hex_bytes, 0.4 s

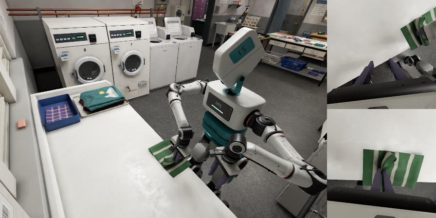R 124 841 680, -10 98 15, -57 -18 80, 6. L 289 733 483, -12 99 3, -26 -6 96, 59. Base. Camera 1731, 3 57 82, 100 -6 0

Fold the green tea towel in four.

7F57D7800800800800F458008008008008008008A4800800800
